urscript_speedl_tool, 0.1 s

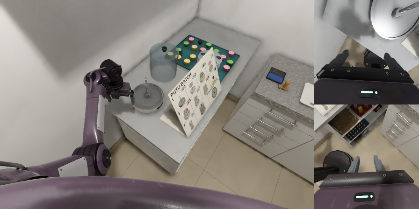R 571 580 7, -12 85 52, 97 0 23, 42. L -181 637 446, 0 100 0, 99 0 -13, 110. Base. Head 7 56. Camera 798, 0 83 55, 100 0 0

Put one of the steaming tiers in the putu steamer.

speedl(in_tool([0.000, 0.000, 0.000, 0.00, 0.00, 0.00]), a=5) # right
rq_move(158) # right
speedl(in_tool([0.000, 0.000, 0.000, 0.00, 0.00, 0.00]), a=5) # left
rq_move(0) # left
set_base([-0.015, -0.145, 0.30])
set_head([0.00, 0.00])
